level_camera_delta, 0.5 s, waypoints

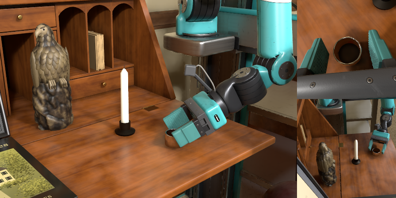R 63 340 731, -85 50 -17, -20 -1 98, 66. Camera 375, 0 34 94, 100 -1 0

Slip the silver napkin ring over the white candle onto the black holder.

R498504499500500500470
